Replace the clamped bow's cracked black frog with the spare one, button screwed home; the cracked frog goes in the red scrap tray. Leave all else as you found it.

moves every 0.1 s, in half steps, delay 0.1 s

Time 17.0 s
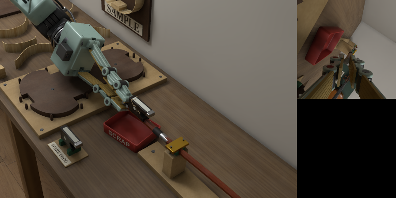C539 R492645423563515424542411517014e390540430

R500500500524506476510
R500502500545512450500
R501502498552514440500
R501502498550514439500
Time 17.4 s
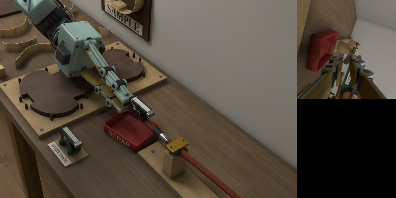C539 R492645423563517424520402495023e390540430

R500498500551514438500
R499500502551514438500
R500500500551514438500
R500500500551514438500
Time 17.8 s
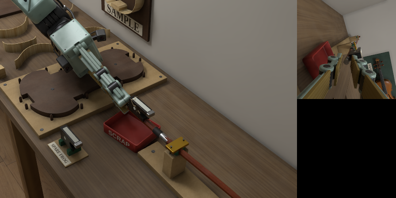C539 R492645423563517424473413458024e390539430

R500500500551514438500
R500500500551514438500
R500500500550514439500
R500500500551514438500
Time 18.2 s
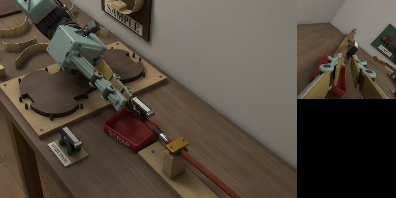C539 R492645423563517424436457437024e390539430

R500500500551514438500
R500502500549514437500
R500500500549516437500
R500500500551514438500
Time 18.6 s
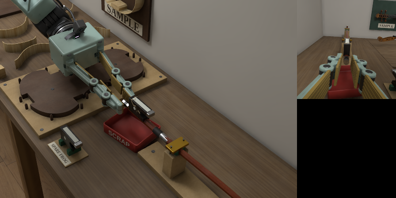C539 R492645423563517424422516439024e390539430

R500498500551514438500
R500500500551514438500
R502502501551514438500
R500500500550514439500
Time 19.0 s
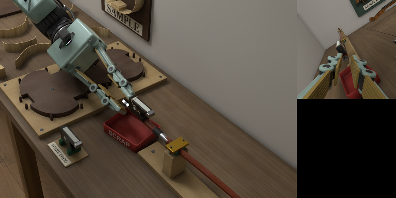C539 R492645423563517424437569464024e390539430

R500500500551514438500
R500500500551514438500
R500500500549514437500
R500500500551516438500
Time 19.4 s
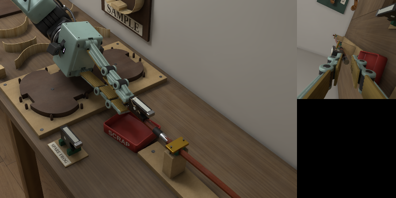C539 R492645423563517424476597502024e390539430

R500500500551514438500
R500498500547514440500
R500500500531508461500
hold
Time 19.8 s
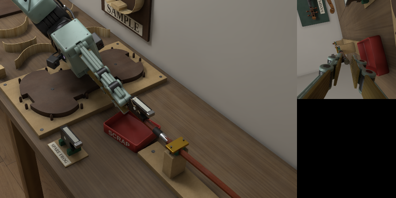C539 R492645423563517424520590537024e390539430

hold
hold
R500500500478494527488
R500500500458490553500
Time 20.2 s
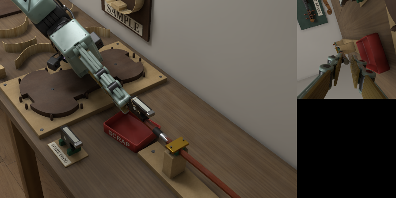C539 R492645423563517424520590538024e390539430

R500500500449486562500
R500502500449486562500
R500502500451486563500
R500502500451486563496
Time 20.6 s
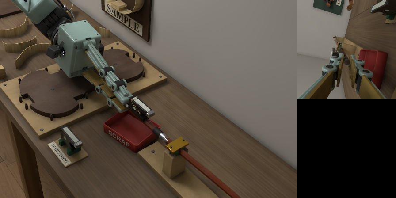C539 R492645423563516424474597500015e390540430

R500502500451486563500
R500502500450486565500
R500502500450488565500
R500502500451488563500
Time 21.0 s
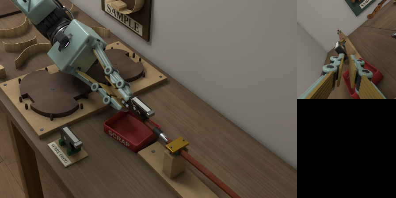C539 R492645423563517424437567462013e390539430

R500502500451488563500
R500502500451486563500
R500500500451486563500
R500500500451486563500
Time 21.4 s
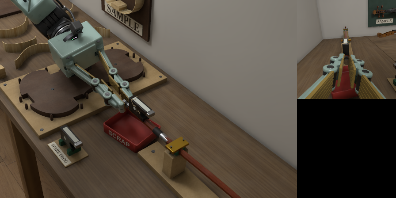C539 R492645423563517424422513438013e390539430

R500500500451488563500
R500500500451486563500
R500502500449484562500
R500502500449484562500
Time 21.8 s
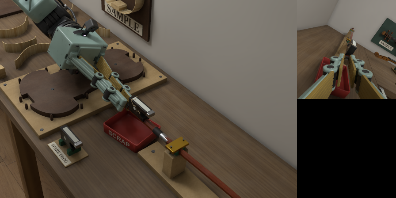C539 R492645423562517424436455438013e390539430

R500502500451484563500
R500502500451484563500
R500502500450484565500
R502502501450486565500
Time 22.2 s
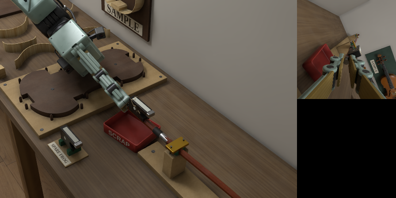C539 R492645423562516424474412460014e390540430

R502502501451486563500
R502502501453484564500
R500502500453482564500
R500502500456486561500
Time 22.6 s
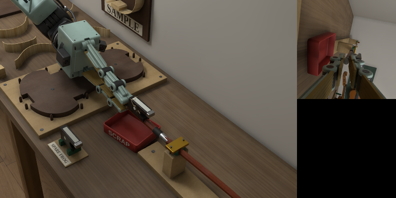C539 R492645423562516424521402497014e390541430

R500502500473492538500
R500502500492498516500
hold
hold
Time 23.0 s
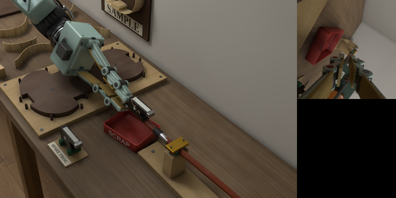C539 R492645423563517424542411516014e390539430

R500502500523508473510
R500502500544512448500
R500502500554514437500
R501498498554514437500
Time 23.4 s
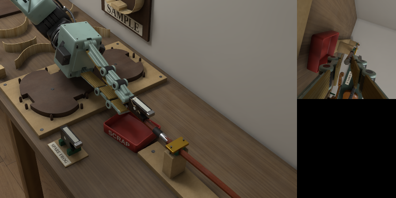C539 R492645423563516424519402495024e390540430

R502500501553514438500
R500500500551514438500
R500500500551514438500
R500500500551514438500
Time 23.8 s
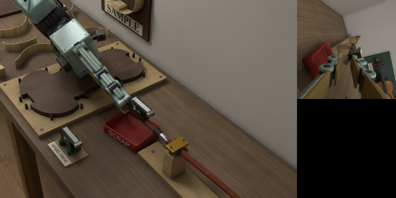C539 R492645423563517424472414457024e390539430

R500498500551514438500
R500500500551514438500
R500502500551516438500
R500500500550516439500
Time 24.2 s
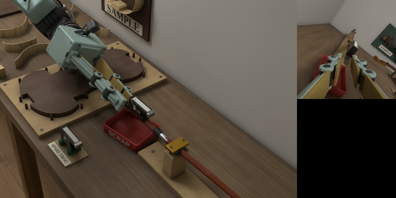C539 R492645423563517424435458437024e390539430

R500500500550514439500
R500500500549514437500
R500502500549514437500
R500502500551514438500
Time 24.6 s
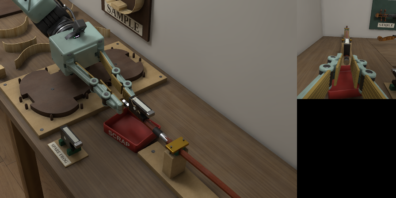C539 R492645423563517424422517440024e390539430

R498498499551514438500
R500500500551514438500
R500500500551514438500
R500500500551514438500
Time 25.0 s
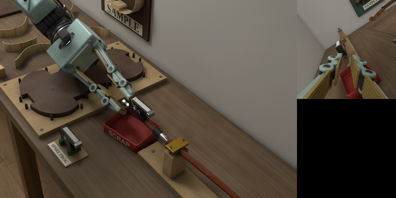C539 R492645423563517424438570465024e390539430

R500500500551514438500
R500500500551516438500
R500500500551516438500
R500500500549514437500
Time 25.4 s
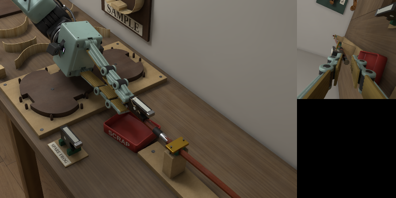C539 R492645423563518424477597503024e390539430

R500500500549514437500
R500500500547512442500
R500500500529508465500
hold
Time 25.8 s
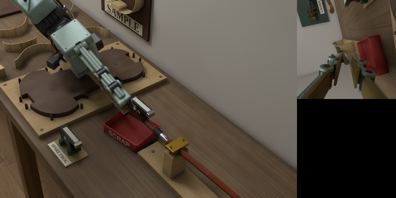C539 R492645423563517424521590538024e390539430

hold
R500500500500500500500
hold
hold
R500500500478494527488
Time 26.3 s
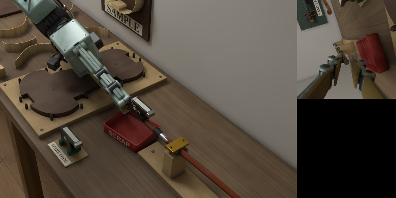C539 R492645423563517424523589539024e390539430

R500500500458488553500
R500500500449486562500
R500500500449486562500
R500502500451486563500
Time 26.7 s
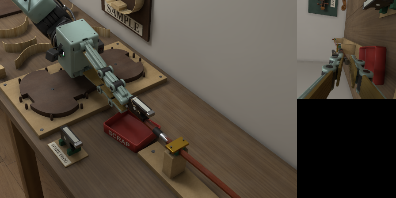C539 R492645423563517424486598510015e390539430

R499502502451486563500
R500502500451486563500
R500502500451486563497
R500502500451486563500
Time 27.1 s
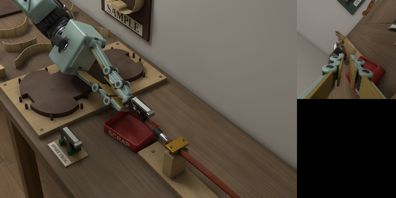C539 R492645423563517424444578471014e390539430

R500502500451486563500
R500502500450486565500
R500502500448486564500
R500502500449488562500
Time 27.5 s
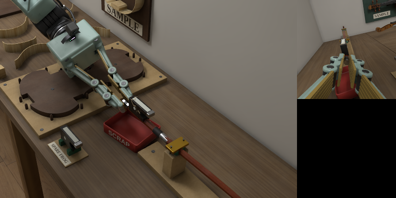C539 R492645423563517424423528442013e390539430

R500502500452488561500
R500502500451486563500
R500502500451484563500
R500502500449486562500
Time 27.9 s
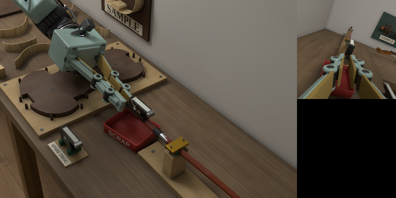C539 R492645423562517424430468436013e390539430

R500500500451486563500
R500502500451484563500
R500502500451484563500
R500502500451484563500
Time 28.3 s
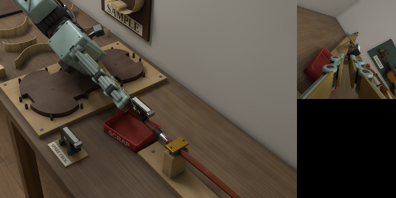C539 R492645423562517424463420452014e390540430

R502502501451486563500
R502502501451484563500
R502502501451484563500
R502502501452484566500
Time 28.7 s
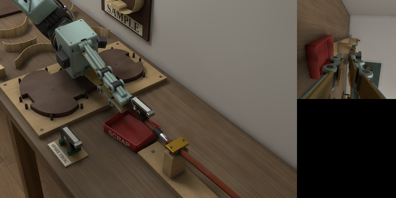C539 R492645423562516424509401487014e390540430

R502502501454486560500
R500502500473492538500
R500502500491498514500
hold
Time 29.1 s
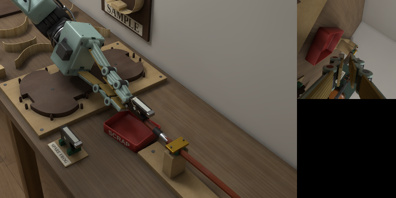C539 R492645423563516424542411515014e390540430

hold
R500500500500500500500
hold
hold
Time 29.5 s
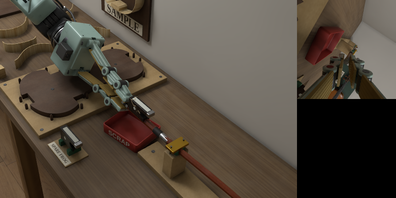C539 R492645423563515424542411517014e390540430

hold
R500500500523506478510
R500502500543510454500
R500502500548512443500
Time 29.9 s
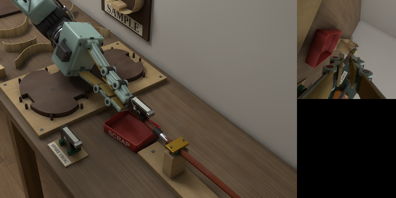C539 R492645423563517424532405506017e390540430

R500500500549514441500
R500500500550514439500
R500500500551514438500
R500502500551514438500
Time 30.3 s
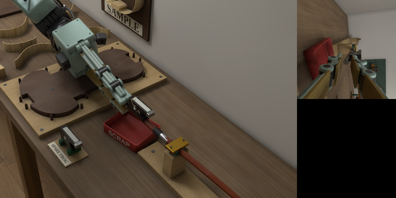C539 R492645423563517424487406468024e390539430

R500500500551514438500
R500498500551514438500
R500500500551514438500
R500500500551514438500
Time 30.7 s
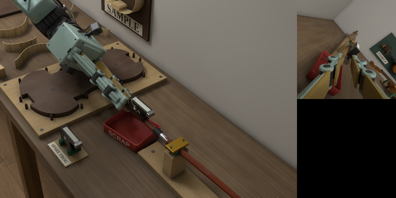C539 R492645423563517424445441441024e390539430

R500500500551514438500
R500500500551516438500
R500500500550516439500
R500502500548514439500
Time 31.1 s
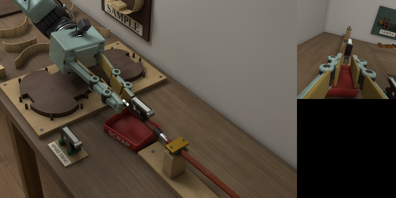C539 R492645423562518424423498436024e390539430

R500500500549514437500
R500500500551514438500
R500498500551514438500
R500500500551514438500
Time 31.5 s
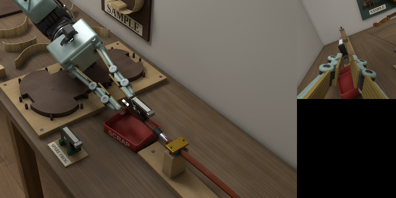C539 R492645423563517424430555455024e390539430

R500502500551514438500
R500500500551514438500
R500500500551514438500
R500500500551516438500
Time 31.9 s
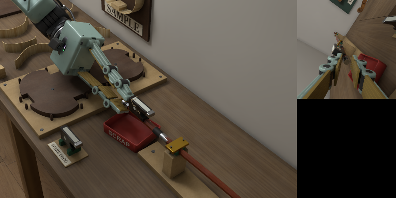C539 R492645423563518424462592490024e390539430

R500500500551516438500
R500500500549514437500
R500500500548514439500
R500500500535510457500
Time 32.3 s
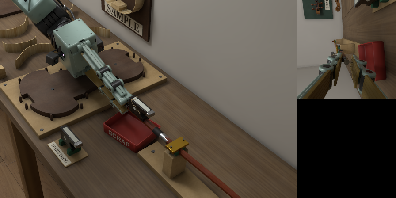C539 R492645423563517424509595529024e390539430

hold
hold
hold
R500500500479494526488
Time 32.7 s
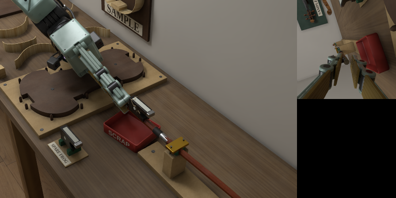C539 R492645423563517424523589539024e390539430

R500500500458488553500
R500500500449486562500
R500500500449486562500
R500502500449486562500
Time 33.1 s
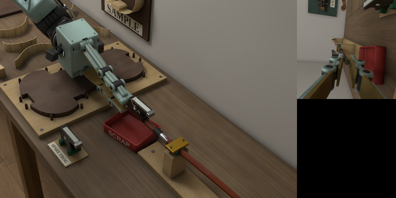C539 R492645423562517424486598511015e390539430

R500502500450486565500
R500502500451486563496
R500502500451486563500
R500502500451486563500
